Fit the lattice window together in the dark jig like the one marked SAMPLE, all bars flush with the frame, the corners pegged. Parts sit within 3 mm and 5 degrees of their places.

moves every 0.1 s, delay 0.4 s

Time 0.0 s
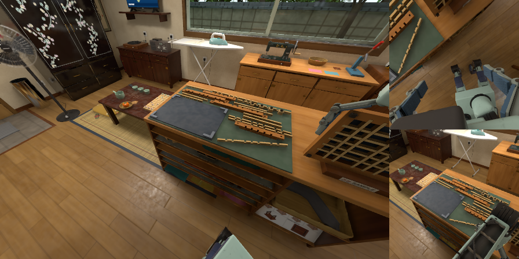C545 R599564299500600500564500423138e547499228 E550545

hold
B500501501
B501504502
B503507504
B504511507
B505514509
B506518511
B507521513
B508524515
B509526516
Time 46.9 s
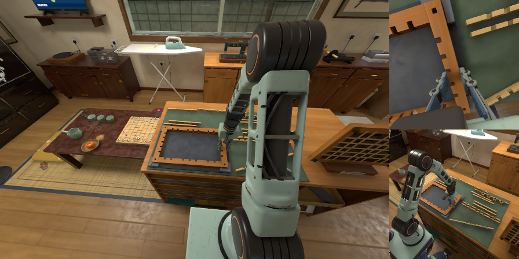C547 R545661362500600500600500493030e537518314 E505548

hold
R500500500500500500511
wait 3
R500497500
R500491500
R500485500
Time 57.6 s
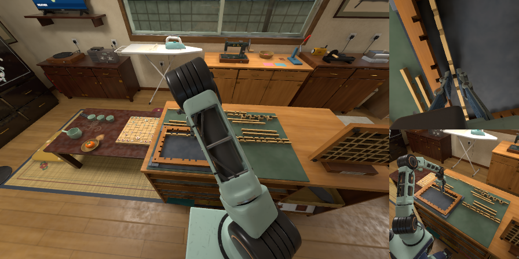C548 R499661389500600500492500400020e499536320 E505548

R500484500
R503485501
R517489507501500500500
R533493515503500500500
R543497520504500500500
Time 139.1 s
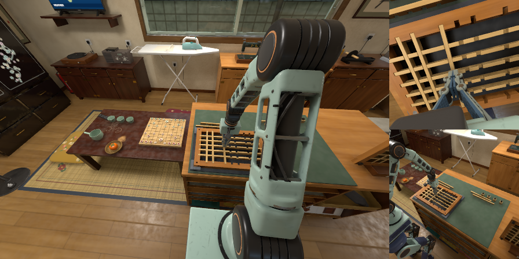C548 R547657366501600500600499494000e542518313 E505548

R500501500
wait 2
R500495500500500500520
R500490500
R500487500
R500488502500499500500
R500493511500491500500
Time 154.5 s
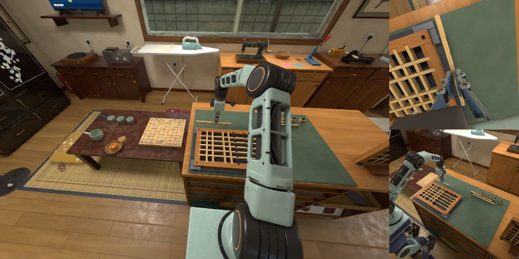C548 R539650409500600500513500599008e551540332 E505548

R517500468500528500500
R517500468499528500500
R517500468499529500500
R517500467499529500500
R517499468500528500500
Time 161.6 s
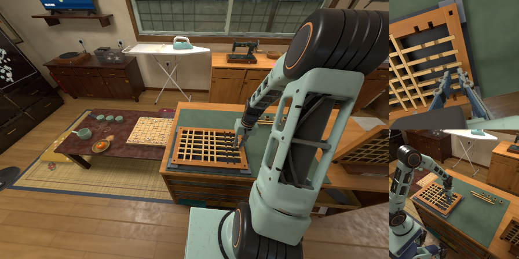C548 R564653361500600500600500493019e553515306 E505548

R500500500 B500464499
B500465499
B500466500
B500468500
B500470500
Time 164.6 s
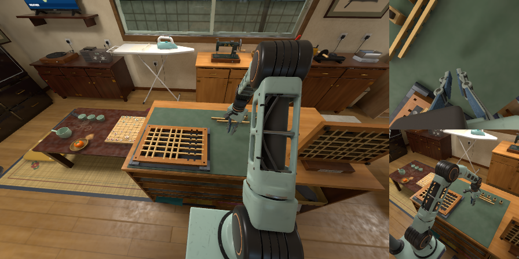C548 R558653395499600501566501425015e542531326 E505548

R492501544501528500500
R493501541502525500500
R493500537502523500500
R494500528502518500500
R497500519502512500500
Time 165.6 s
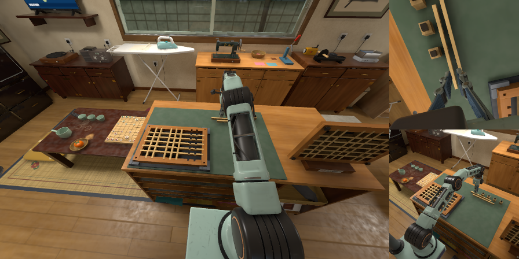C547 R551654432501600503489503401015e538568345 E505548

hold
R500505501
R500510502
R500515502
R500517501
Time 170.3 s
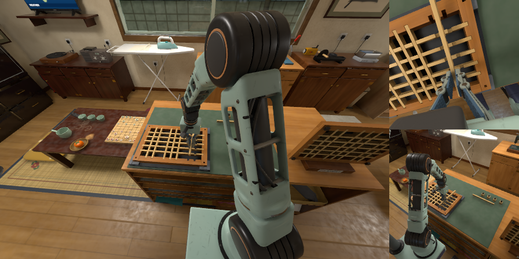C547 R495651360500600501600501491008e518515306 E505548

hold
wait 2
R500502500
R500504500
R500505500
R500505500
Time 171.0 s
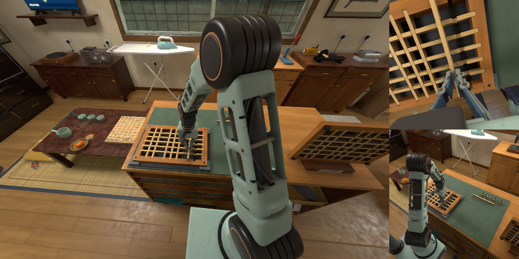C548 R494654358499600500600501493008e517516307 E505548

R500505500
R500506500
R500506500
R500506500
R500505500
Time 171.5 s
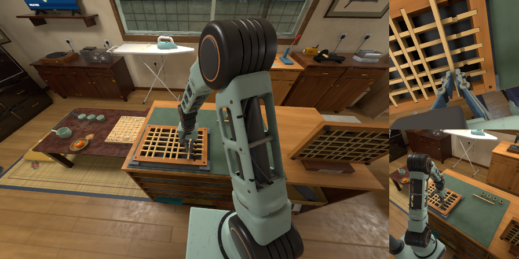C547 R494656358499600501600501493008e516517308 E505548

R500507500
R500506501
R500504500
hold
hold
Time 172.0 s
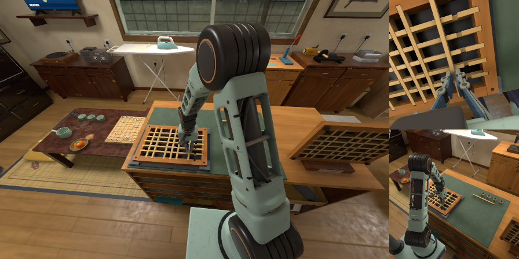C548 R494660358500600500600500493008e515519310 E505548

R500500500
hold
hold
hold
R500500500500500500511
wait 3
R500498500
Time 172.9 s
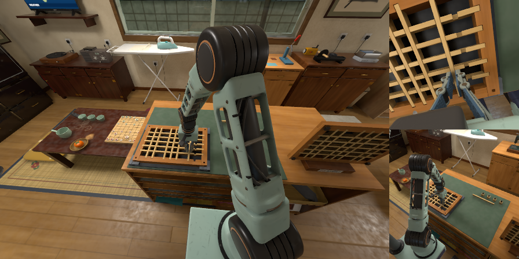C548 R494660358499600500600501493008e515519310 E505548

R500493500
R500488500
R500485500
R503487503500502500500
R512491512500507500500
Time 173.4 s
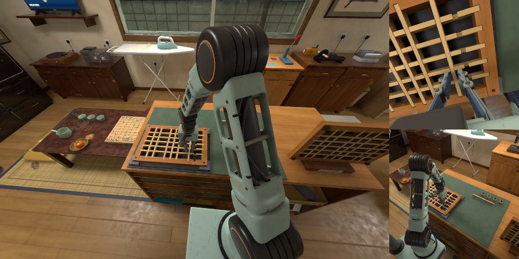C548 R494659358499600500600501493019e516518310 E505548

R524496521500513500500
R535499531500520500500
R541500537500525500500
R544501539500527500500
R544501539500527500500
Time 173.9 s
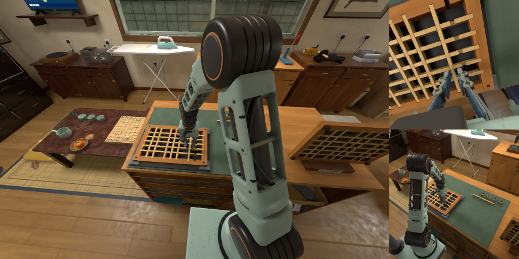C547 R498653362500600501599501485019e519517308 E505548

R544500539500526499500
R545500540500526499500
R543501540501526500500
R544501540501527500500
R545501539501527500500
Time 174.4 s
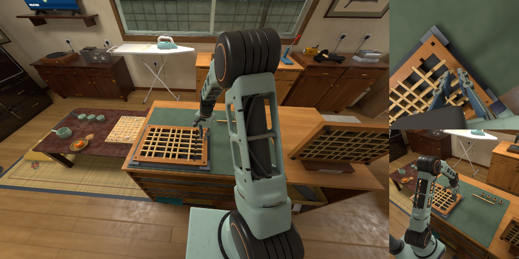C547 R523653384500600500578500437019e525524319 E505548

R545501540501527499500
R544501540501526499500
R542501539501525500500
R541500537501524500500
R535500532501521500500
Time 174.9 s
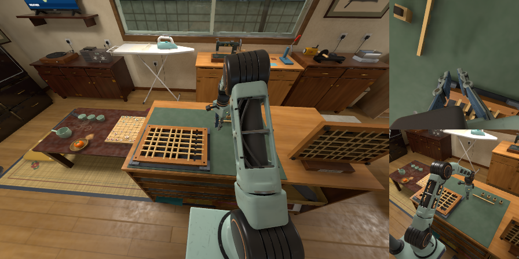C548 R545653404500600500542500409019e533539332 E505548

R525500524501515500500
R516500515501510499500
R507500507
hold
hold
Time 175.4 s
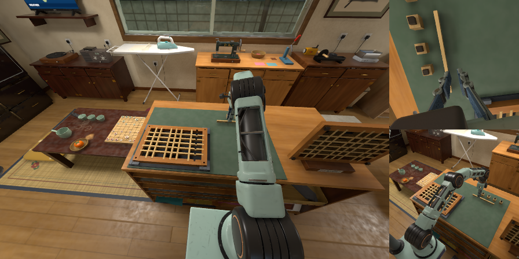C548 R567654422500600499499499400019e544560342 E505548

R500504501501500500500
R500510501
R500515500
R500517500
R500515500
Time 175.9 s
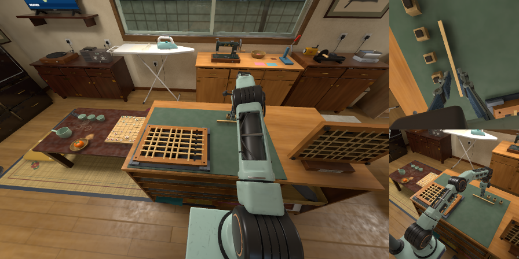C547 R570654425501600500493500400019e545563343 E505548

R500511500
R500507500
R500504500
R500502500
hold
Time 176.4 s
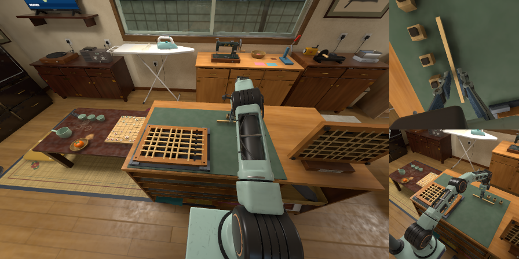C548 R570662425501600500493501400019e546567344 E505548

hold
R500500500500500501480
hold
R500500500500500500500
hold
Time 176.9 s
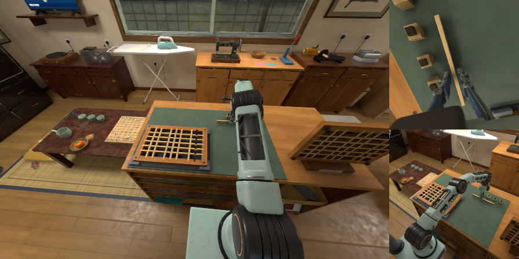C548 R570663425501600501493501400019e546567344 E505548

hold
hold
R501498500
R500489500
R500479500
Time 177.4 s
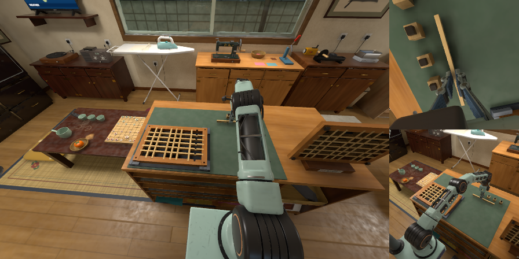C548 R570663425500600501493501400008e546567344 E505548

R500474500
R499475499500499500500
R492479493500495500500
R484482485500490500500
R473489475500482500500
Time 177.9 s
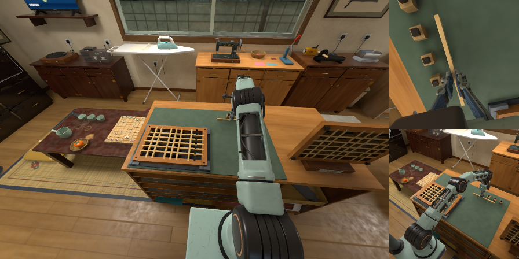C547 R570654425500600501493501400008e546563343 E505548

R464496467499475500500
R459499463499471499500
R457500462499471499500
R458501461499471500500
R459500462499471500500
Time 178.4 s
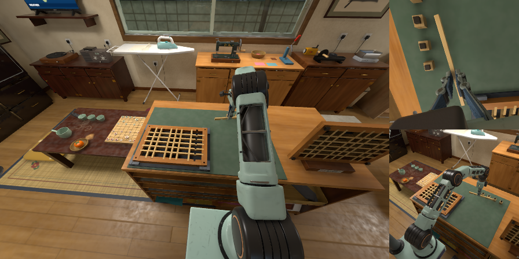C548 R558648415500600501519501402008e538544336 E505548

R458500462499471500500
R458500462499472500500
R458500462499472500500
R458500462499471500500
R459500462499471500500
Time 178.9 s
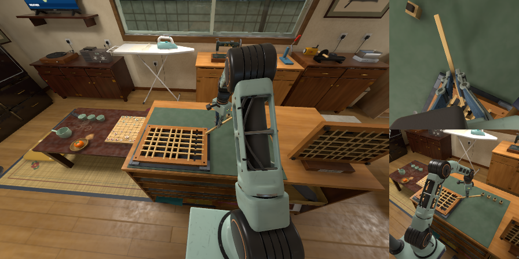C548 R533648392500600502572501431008e529527322 E505548

R460501463499472500500
R466503470499476501500
R474506478499480501500
R485511486499488500500
R492514493
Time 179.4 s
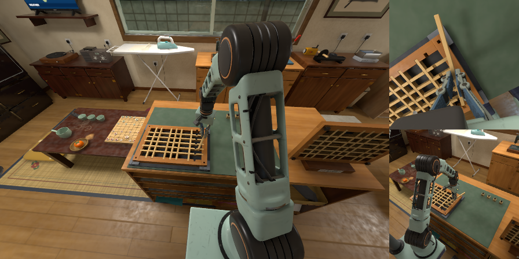C547 R510649372500600501598500479008e523517311 E505548

R496510497
hold
hold
hold
hold
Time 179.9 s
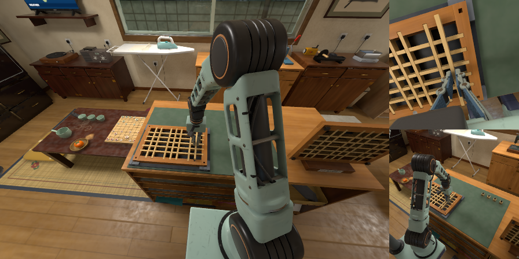C548 R504654367500600500600500493008e521518310 E505548

R500501500
R500503500
R500505499
R500505499
R500506500
R500506501
R500506501
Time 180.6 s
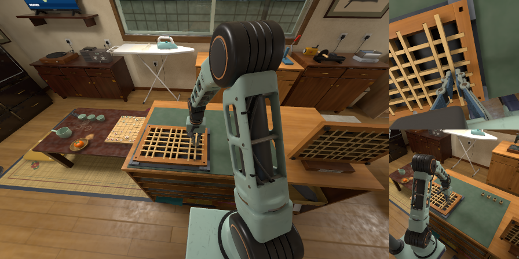C548 R504655366500600500600500493008e521518311 E505548

R500505500
R500505500
R500506500
R500506500
R500505500
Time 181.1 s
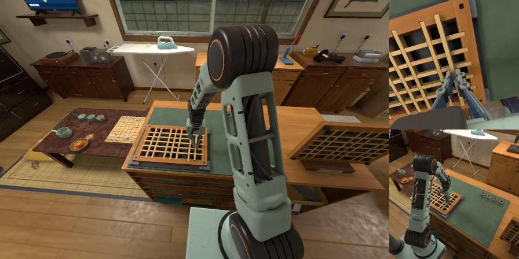C547 R504658367500600501600500493008e520520313 E505548

hold
R500503500
hold
hold
R500500500
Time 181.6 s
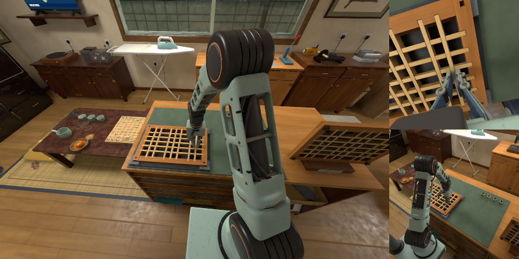C547 R504660367500600500600500493008e520521314 E505548

hold
hold
hold
R500500500500500500511
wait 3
R500498500
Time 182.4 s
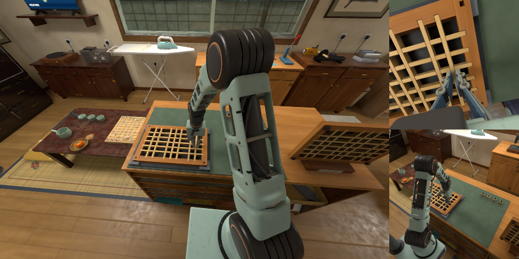C548 R504660367500600500600500493008e520521314 E505548

R500493500
R500488500
R500486500
R505488504
R518491514501500500500
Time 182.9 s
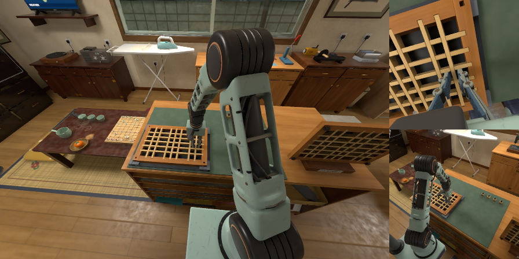C548 R504658366500600500600500493019e520520313 E505548

R532496522502500500500
R540499528503500500500
R542500530503500500500
R543500531503500500500
R544500531503500499500
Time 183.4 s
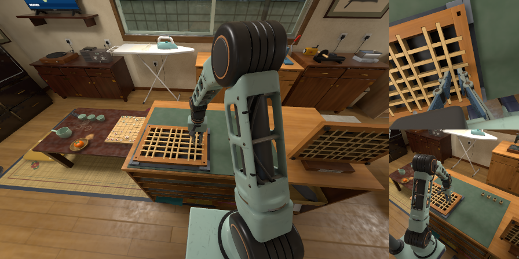C547 R511653372500600502600500493019e525518312 E505548

R543500530503500499500
R543500530503500500500
R543500531503500500500
R544501532503501499500
R542501530503501499500
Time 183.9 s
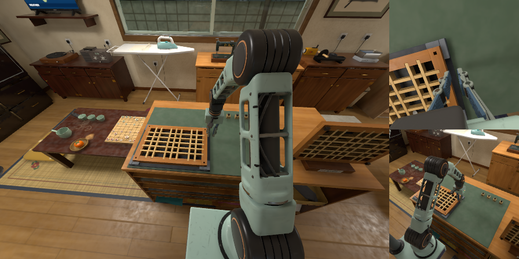C548 R535653389500600507600500493019e536523319 E505548

R543500531504500500500
R543500531504500500500
R544500532503500499500
R543500531503500499500
R544500531504500499500
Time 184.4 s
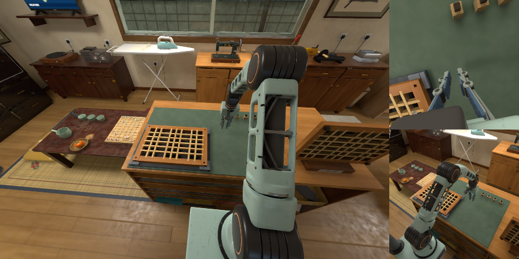C548 R559653405500599512600501493019e548532326 E505548

R543500530504500500500
R542501531503500500500
R540501530503500499500
R535500526503500499500
R527499519503500499500
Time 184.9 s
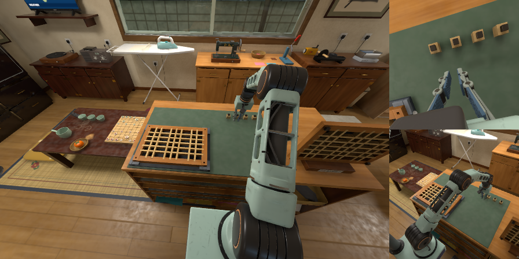C547 R580653421501599517600500493019e561547334 E505548

R517499513
R507499507
hold
hold
hold
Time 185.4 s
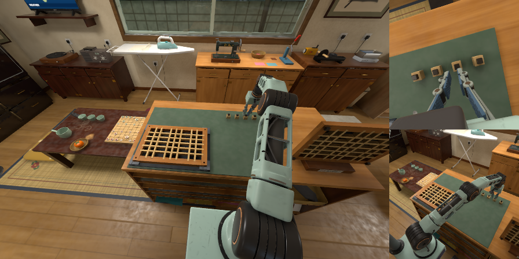C548 R599653433501598520600500493019e568568339 E505548

R500502501500500500506
R500505501
R500509501
R500510502
R500508502
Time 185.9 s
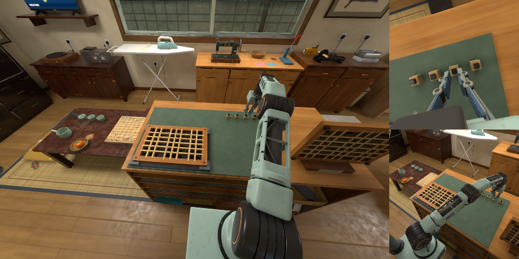C547 R600653435502598521600500493021e569569339 E505548

R500505502
R500504501
hold
hold
R501500500
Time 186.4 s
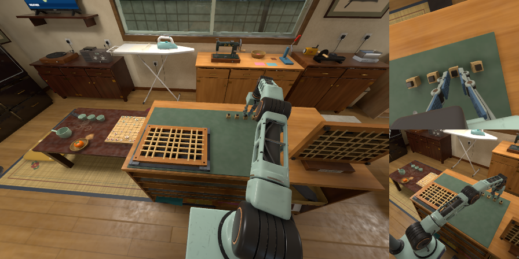C547 R600657436501598521600500493025e569574340 E505548

hold
R500500500
R500499500500500500474
hold
hold
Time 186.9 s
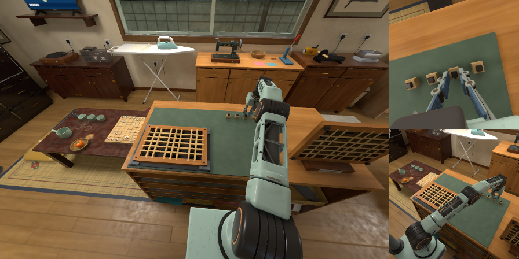C548 R600658436501598521600500493025e569574340 E505548

hold
hold
hold
R500498500
R500488500
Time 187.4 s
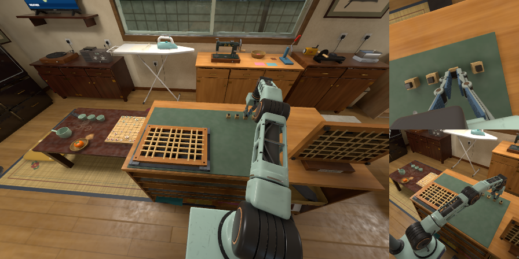C548 R600658436501598521600500493015e569574340 E505548

R500477500
R500474500
R499478499
R499484499
R497490499
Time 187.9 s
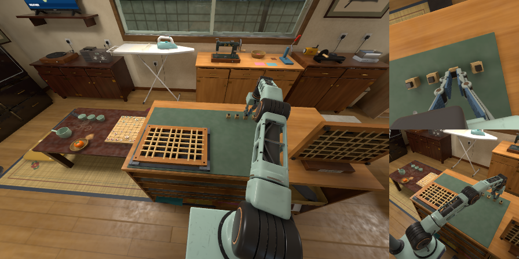C548 R600654436502598521600500493014e569572340 E505548

R486495494
R473499487
R462499481
R455500477
R452500475
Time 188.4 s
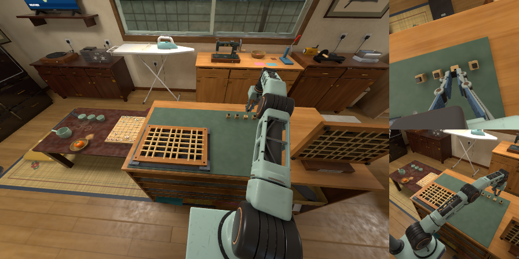C548 R597646434501598521600500493014e567564338 E505548

R451500474
R452501475
R452501475
R452501475
R451500476
